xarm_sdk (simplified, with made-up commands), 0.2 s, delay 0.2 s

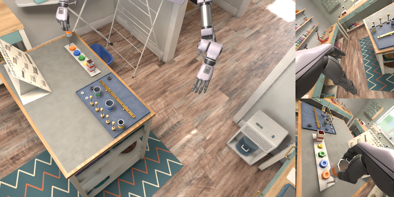R 479 -598 218, 0 0 -100, 94 34 0, 39, tips 15 20 124, 23 74 125, 5 74 125, -12 43 56, -28 40 51. L 592 425 293, 0 0 -100, -100 0 0, 96, tips 15 12 123, 26 -105 124, 5 -106 125, -16 -106 122, -40 -102 103. Base. Camera 1502 411 1292, -55 -17 -82, -41 91 9
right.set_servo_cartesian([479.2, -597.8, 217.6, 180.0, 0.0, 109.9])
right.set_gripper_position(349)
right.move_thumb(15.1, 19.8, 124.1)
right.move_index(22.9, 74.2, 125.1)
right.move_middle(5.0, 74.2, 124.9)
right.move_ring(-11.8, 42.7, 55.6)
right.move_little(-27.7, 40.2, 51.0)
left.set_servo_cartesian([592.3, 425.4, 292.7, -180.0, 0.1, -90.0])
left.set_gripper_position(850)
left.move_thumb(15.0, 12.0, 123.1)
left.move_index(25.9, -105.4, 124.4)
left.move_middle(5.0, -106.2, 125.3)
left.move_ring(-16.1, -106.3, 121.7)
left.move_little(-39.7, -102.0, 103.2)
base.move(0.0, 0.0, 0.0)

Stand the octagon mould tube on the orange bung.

right.set_servo_cartesian([483.9, -591.9, 191.8, 180.5, 0.5, 110.9])
right.set_gripper_position(220)
right.move_thumb(19.8, 60.7, 108.1)
right.move_index(21.0, 52.5, 119.1)
right.move_middle(5.0, 53.6, 117.7)
right.move_ring(-11.7, 42.8, 55.5)
right.move_little(-27.5, 40.2, 50.9)
left.set_servo_cartesian([592.3, 425.1, 292.5, -180.0, 0.0, -90.0])
